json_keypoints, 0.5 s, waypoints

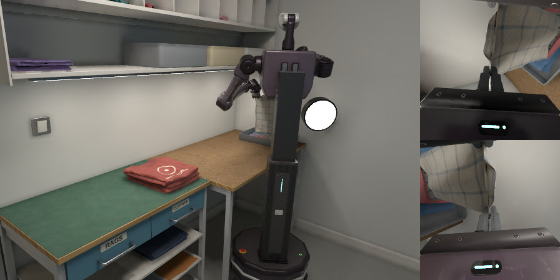R 596 -27 1182, 80 -31 -51, 48 -18 86, 3. L 636 80 1184, 81 -30 -50, -47 19 -86, 4. Base. Camera -1836 356 1517, 96 4 -28, 5 -100 3
{"right": {"points": [499.4, 9.9, 1243.5, 590.4, -24.7, 1172.3, 601.5, -28.9, 1192.4]}, "left": {"points": [538.5, 116.4, 1244.1, 630.0, 82.7, 1173.2, 641.3, 78.3, 1193.9]}, "base": [0.0, 0.0, 0.000]}

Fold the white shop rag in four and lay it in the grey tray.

{"right": {"points": [488.0, 15.8, 1247.2, 580.3, -19.1, 1178.1, 590.2, -22.9, 1196.6]}, "left": {"points": [527.7, 122.7, 1248.2, 620.1, 88.7, 1178.6, 630.8, 84.5, 1198.8]}, "base": [-97.4, 38.5, 0.019]}
